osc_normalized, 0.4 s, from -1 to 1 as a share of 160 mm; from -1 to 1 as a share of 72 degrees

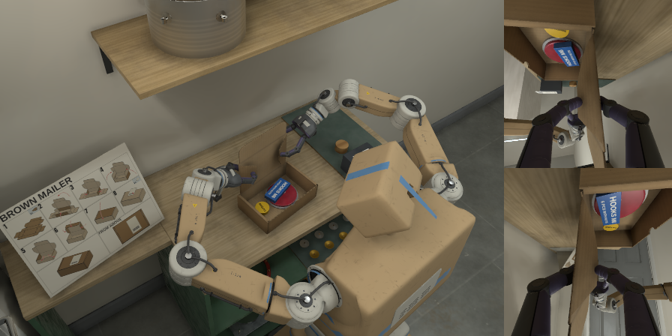R 516 -71 167, 6 85 -53, -100 8 0, 19, tips 0 -18 145, 0 18 145. L 508 74 167, 15 -83 -53, 98 18 0, 18, tips 0 18 145, 0 -16 145. Base. Camera -240 665 1269, 51 -42 -75, -63 -78 0

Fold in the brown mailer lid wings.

[0.028, 0.019, -0.006, 0.003, -0.001, 0.011, 1.00, 0.000, 0.040, -0.007, 0.000, -0.031, -0.003, 0.026, -0.016, -0.004, 0.001, 0.003, -0.013, 1.00, 0.000, -0.031, -0.008, 0.000, 0.042, -0.014, 0.000, 0.000, 0.000]
